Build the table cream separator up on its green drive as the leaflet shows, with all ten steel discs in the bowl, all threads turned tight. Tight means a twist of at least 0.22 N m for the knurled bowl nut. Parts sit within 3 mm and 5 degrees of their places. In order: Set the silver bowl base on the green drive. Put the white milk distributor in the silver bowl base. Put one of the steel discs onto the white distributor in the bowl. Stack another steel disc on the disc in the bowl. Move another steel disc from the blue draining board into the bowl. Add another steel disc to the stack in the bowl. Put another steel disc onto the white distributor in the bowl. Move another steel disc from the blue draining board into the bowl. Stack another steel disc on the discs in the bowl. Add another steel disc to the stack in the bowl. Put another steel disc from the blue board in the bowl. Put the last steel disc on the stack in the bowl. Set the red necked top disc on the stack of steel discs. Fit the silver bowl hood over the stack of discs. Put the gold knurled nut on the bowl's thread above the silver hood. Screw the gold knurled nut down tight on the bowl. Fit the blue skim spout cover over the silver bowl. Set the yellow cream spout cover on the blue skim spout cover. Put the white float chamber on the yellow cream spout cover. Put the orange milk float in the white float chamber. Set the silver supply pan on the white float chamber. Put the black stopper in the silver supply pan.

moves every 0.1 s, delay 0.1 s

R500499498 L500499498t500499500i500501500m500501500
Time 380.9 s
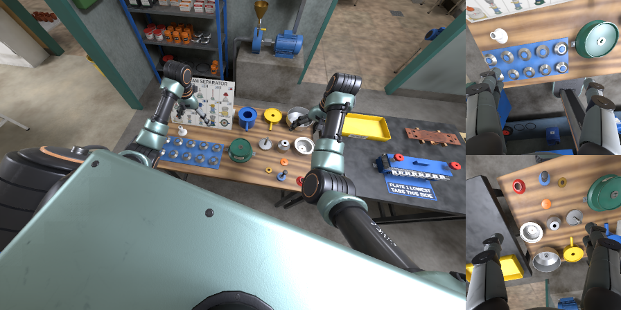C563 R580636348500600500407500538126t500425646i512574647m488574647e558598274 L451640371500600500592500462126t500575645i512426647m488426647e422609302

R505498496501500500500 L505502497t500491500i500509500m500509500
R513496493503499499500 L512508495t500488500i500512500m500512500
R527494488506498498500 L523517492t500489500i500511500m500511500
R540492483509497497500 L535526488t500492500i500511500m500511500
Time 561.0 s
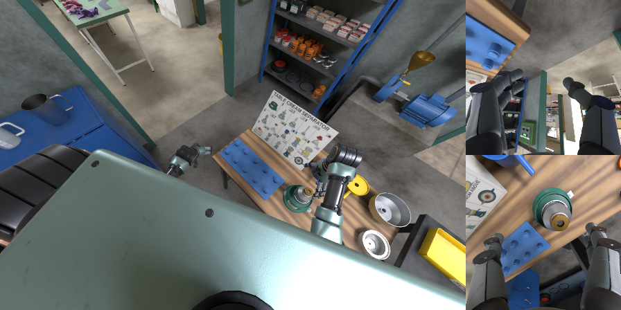C563 R586666303500600498509498400126t500425646i512574647m488574646e556622230 L453688358508580560401500513063t500541646i512461647m488461647e419620254

B512467574
B512467574
B511469571
B510471566
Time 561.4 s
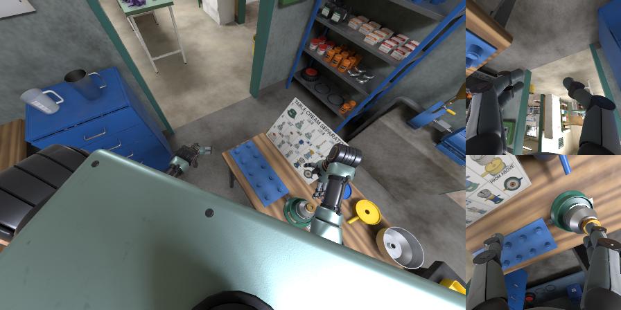C563 R585666303499600498509498400126t500425646i512574647m488574646e556622232 L453687358508580560401500513063t500541646i512461647m488461647e418620252

B509474559
B507479547
B505485534
B502492518
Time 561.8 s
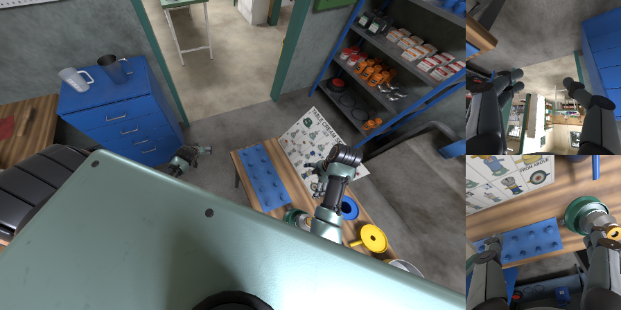C563 R585666303499600498509498400126t500425646i512574647m488574646e555622231 L453687358508580560401500513063t500541646i512461647m488461647e417620253

hold
hold
hold
hold
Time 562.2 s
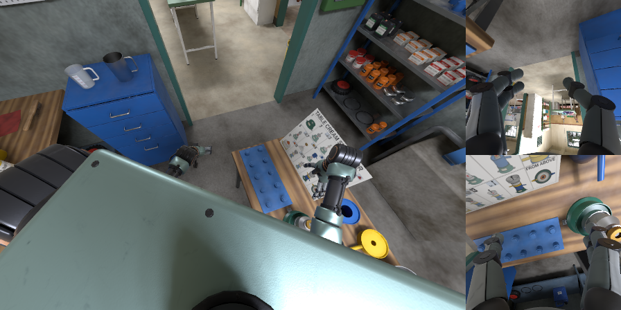C563 R585666302500600498509498400126t500425646i512574647m488574646e556623231 L453687358508580560401500513063t500541646i512461647m488461647e419620252

hold
hold
R507501494
R514503487
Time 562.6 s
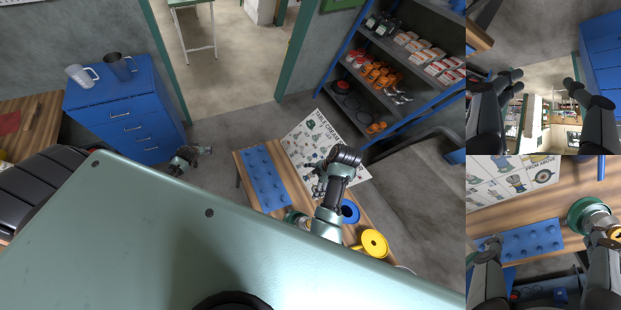C563 R585666302499600498509498400126t500425646i512574647m488574646e556623232 L453688358508580560401500513063t500541646i512461647m488461647e418620252

R525506478
R535508471
R542509467
R543510466
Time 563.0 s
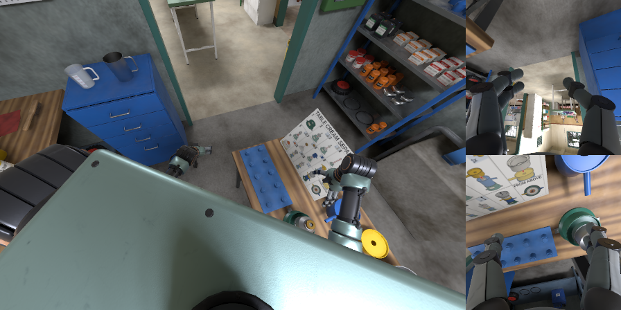C563 R600670291500600498509498400126t500425646i512574647m488574646e572622219 L453688358508580560401500513063t500541646i512461647m488461647e419620252

R541510468500499500500 L500499499
R540509468
R541510468
R541511470501499500500
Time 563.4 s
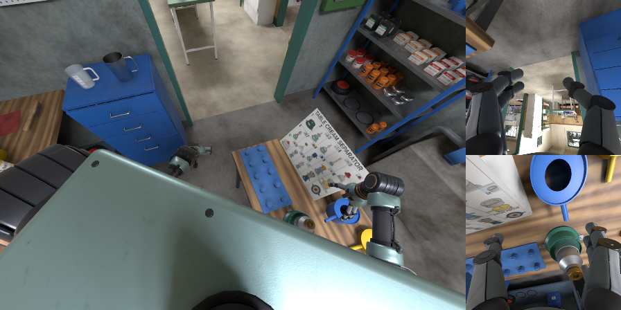C563 R615674279499600498510498401126t500425646i512574647m488574646e585617208 L453687358508580560401500513063t500541646i512461647m488461647e418620252

R541513475
R538514482
R531516495501499499500
R523517506501498499500
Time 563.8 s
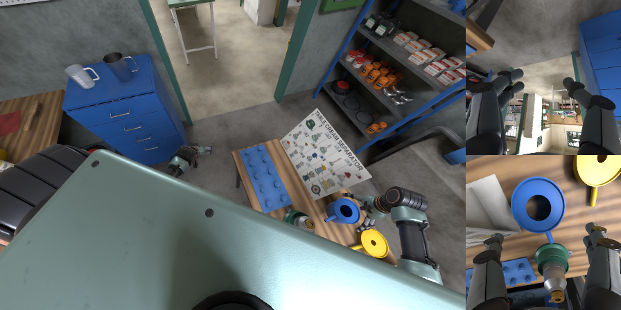C563 R633681271499600499511499401126t500425646i512574647m488574646e597609202 L453687358508580560401500513063t500541646i512461647m488461647e418620253

R514519509
R508521507500499499500
R503518503500499499500
R500513499
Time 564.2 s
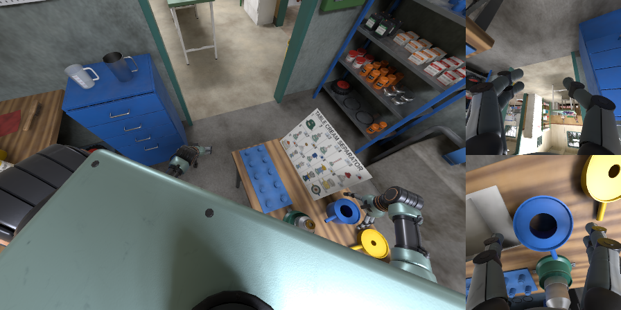C563 R638689273500600499513499401126t500425646i512574647m488574646e596611208 L453688358508580560401500513063t500541646i512461647m488461647e418620252

R499506499
hold
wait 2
R499499499
hold
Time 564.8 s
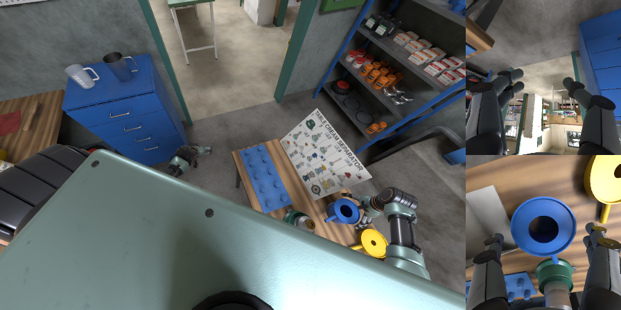C563 R638692273500600499513499401126t500425646i512574647m488574646e595612210 L453687358508580560401500513063t500541646i512461647m488461647e418620252

hold
R499498499
hold
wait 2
R498504499t500502501i500498501m500498501
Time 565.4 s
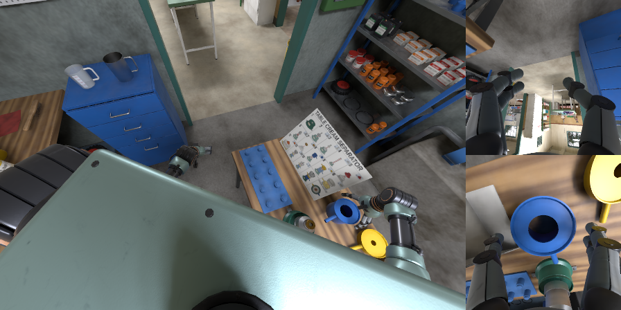C563 R638692273500600499513499401126t500425646i512574647m488574646e595612210 L453687358508580560401500513063t500541646i512461647m488461647e418620252

R497510499t500509503i500493503m500493503
R497514500t500503501i500497501m500497501
R498513500t500508502i500493502m500493502
R499509500t500502497i500497498m500496498
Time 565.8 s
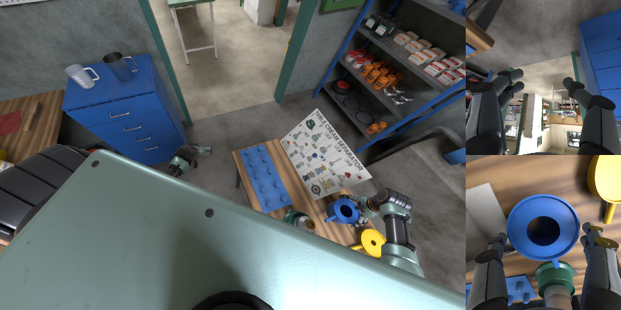C563 R637697273500600499513499401121t500431648i512569649m488569648e593613213 L453687358508580560401500513063t500541646i512461647m488461647e418620252

R499505499t500504500i500501500m500501500
Rt500510503i500493502m500493502
Rt500522506i500483505m500483505
Rt500525505i500479505m500479505
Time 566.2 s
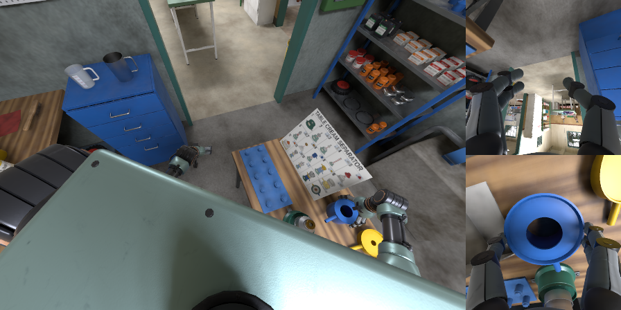C563 R637698273500600499513499401116t500435648i512568649m488568648e593613213 L453687358508580560401500513063t500541646i512461647m488461647e418620252

R500499499t500526502i500478503m500478503
R500493499
R499485499500499500500t500526502
R495472494500493500500i500480503m500481503
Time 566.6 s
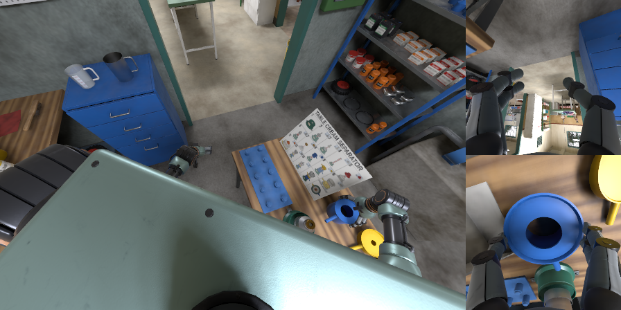C563 R637696273500600499514499401114t500435648i512566648m488566648e593613211 L453688358508580560401500513063t500541646i512461647m488461647e418620252

R490462487500486500500
R486454482500479500500
R483452479500476500500
R480452479500473501500
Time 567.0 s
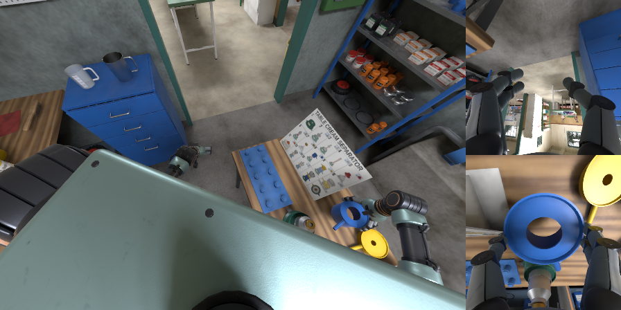C563 R633681268501600499536499407114t500435648i512566648m488566648e597609200 L453687358508580560401500513063t500541646i512461647m488461647e418620252

R476453480500471501500
R469457483500470501500
R462463486499470501500
R455469490499470500500
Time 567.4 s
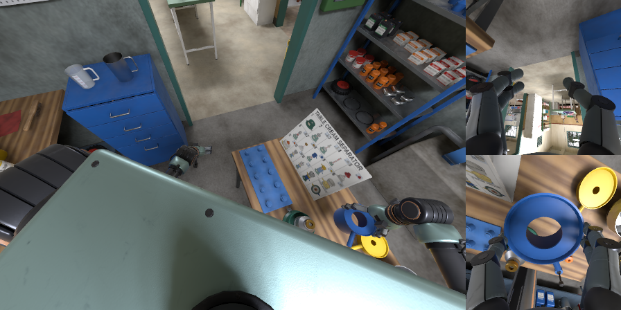C563 R621662260501600500571499429114t500435648i512566648m488566648e607593184 L453687358508580560401500513063t500541646i512461647m488461647e418620253

R450473492500469500500
R448479495500470501500
R447485497500471501500
R451491499500475501500
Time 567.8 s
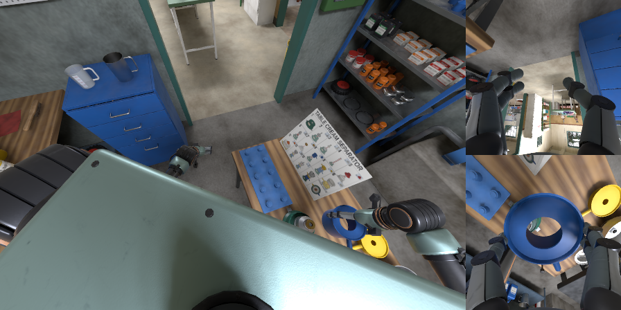C563 R601652258501600500595499468114t500435648i512566648m488566648e609588179 L453687358508580560401500513063t500541646i512461647m488461647e418620252

R457495499500478500500
R463499499500481500500
R470507499499485500500
R480516499499490500500
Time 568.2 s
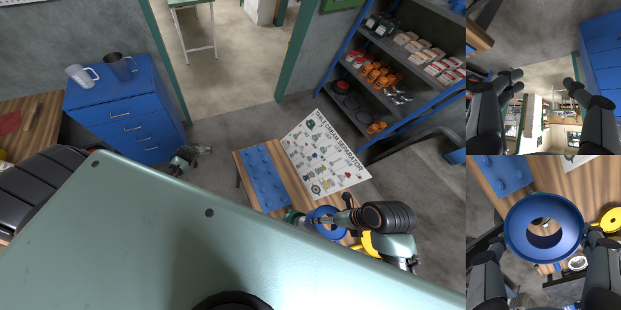C563 R584651258501600501600499498114t500435648i512566648m488566648e583609180 L453687358508580560401500513063t500541646i512461647m488461647e418620253

R490525499
R497531499
R500533499
R501528499
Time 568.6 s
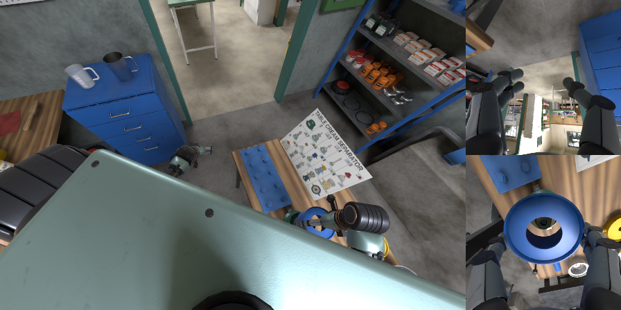C563 R580665258501600499600499504114t500435648i512566648m488566648e562616181 L453687358508580560401500513063t500541646i512461647m488461647e418620252

R500520499
R499512499
hold
R500500499
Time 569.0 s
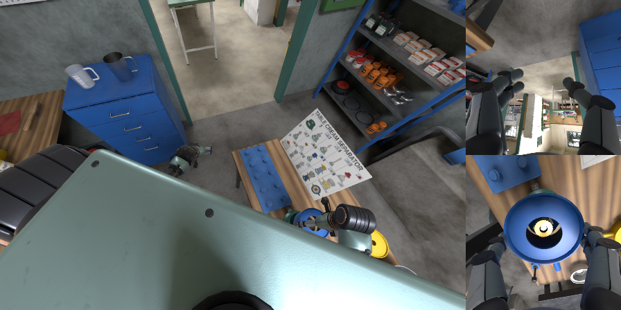C563 R580671258501600500600499504114t500435648i512566648m488566648e559616181 L453687358508580560401500513063t500541646i512461647m488461647e418620252

hold
hold
hold
R499506499
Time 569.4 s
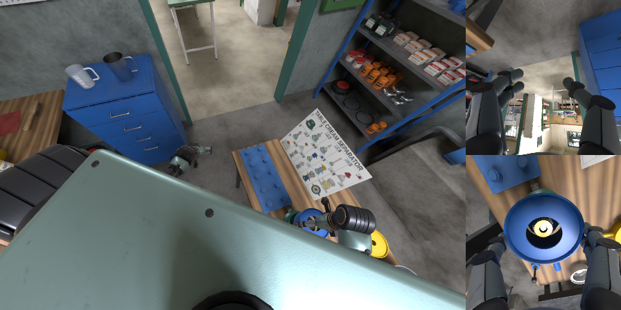C563 R580671258501600500600499504114t500435648i512566648m488566648e559616181 L453687358508580560401500513063t500541646i512461647m488461647e418620253

R499513499
R500520499499500501500
R500523499
R500519499
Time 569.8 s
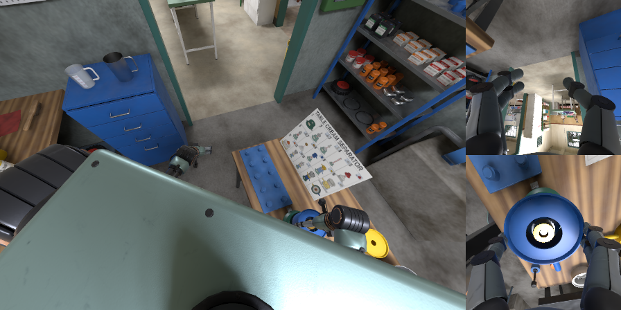C563 R580679257500600499600500504114t500435648i512566648m488566648e557617182 L453687358508580560401500513063t500541646i512461647m488461647e419620253

R499512499t500519503i500484503m500485503
R500506499t500506501i500495501m500495501
R500503499t500499500i500501500m500501500
R500501499t500498500i500502500m500502500
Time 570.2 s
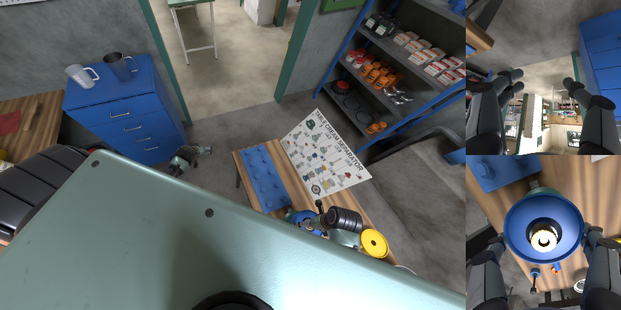C563 R580683257500600499600500504116t500434647i512567648m488567648e556617183 L453687358508580560401500513063t500541646i512461647m488461647e418620252

Rt500498501i500502501m500502501
Rt500498501
hold
R500498500
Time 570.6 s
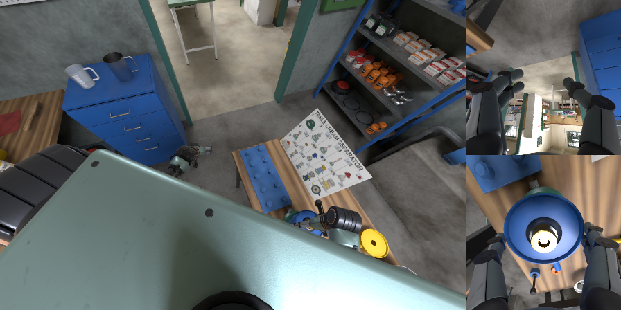C563 R580683257500600499600500504123t500430648i512570649m488570649e556617183 L453688358508580560401500513063t500541646i512461647m488461647e418620252

R500492499
R501485499500499500500
R509482496500496500500t500498499i500501499m500501499
R520482492499492500500t500496498i500503498m500503498
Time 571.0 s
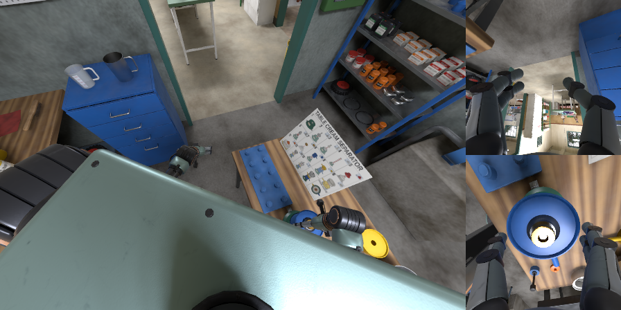C563 R582678257500600499600500507123t500430648i512569649m488569649e560616181 L453688358508580560401500513063t500541646i512461647m488461647e419620252

R535486487499486500500i500504498m500504498
R546491483499481500500
R552497482498478499500t500498499
R554502483498477499500m500502499
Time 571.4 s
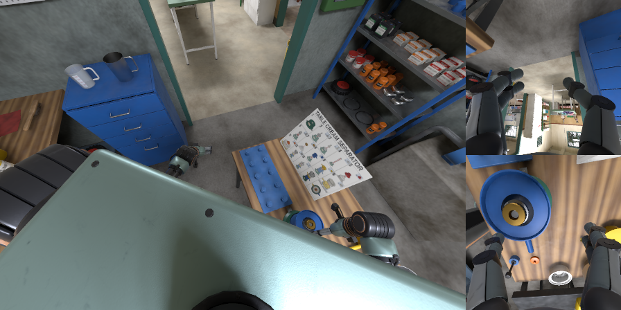C563 R599674251502600497595500532126t500426646i512573647m488573647e588603175 L453687358508580560401500513063t500541646i512461647m488461647e418620253

R553507485499478499500i500501500
R552510487499479499500m500501500
R554514488499478499500
R552516490499478499500
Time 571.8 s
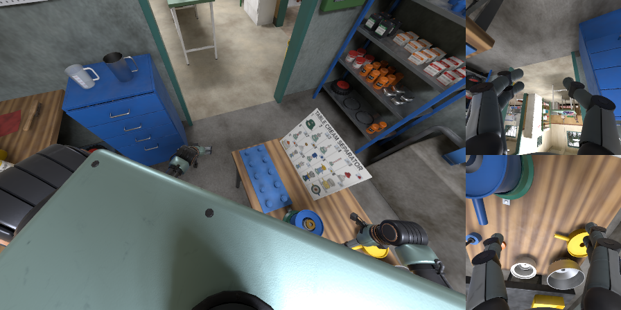C563 R619678245503600495582500558126t500425646i512574647m488574646e602592175 L453687358508580560401500513063t500541646i512461647m488461647e418620253

R552519491499479498500
R552521492499479498500
R550522493500479498500
R549523493500479498500
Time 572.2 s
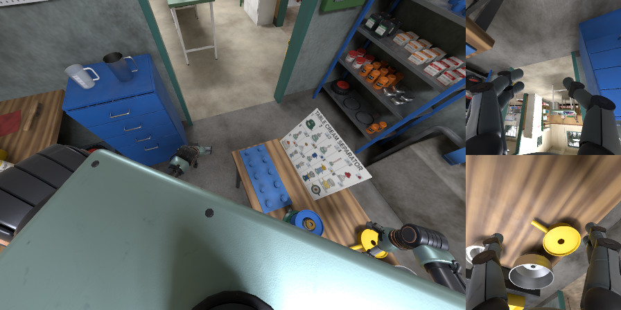C563 R645688241506600496557500582126t500425646i512574647m488574647e605594182 L453687358508580560401500513063t500541646i512461647m488461647e418620253

R549524493499480498500
R546524493499481498500
R534522495500485498500
R520519497500490498500
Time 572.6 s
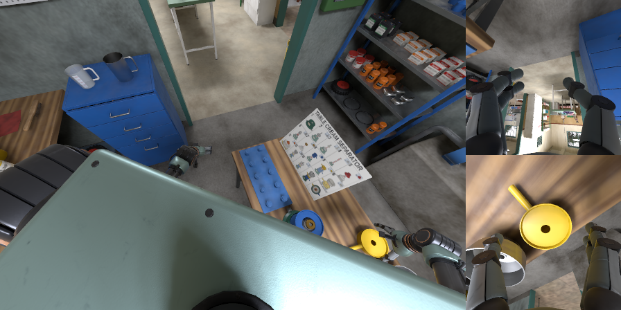C563 R664698238509600497534500594126t500425646i512574647m488574647e605601196 L453687358508580560401500513063t500541646i512461647m488461647e418620252

R508515499
R501513499
R498507499500499499500
hold
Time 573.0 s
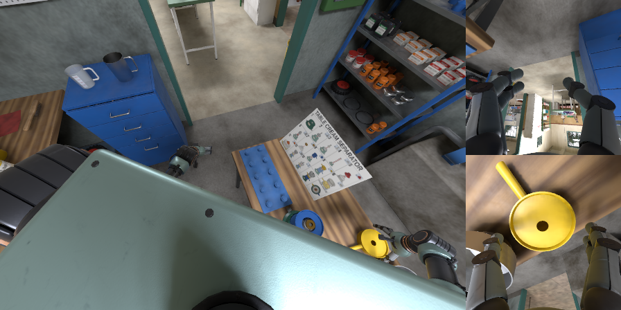C563 R666704238510599498530499596126t500425646i512574647m488574647e604603202 L453687358508580560401500513063t500541646i512461647m488461647e418620252

R499499499
hold
Rt500502500i500498500m500498500
R500504499t500505502i500496501m500496501
R499509498500501500500t500502500i500499500m500498500
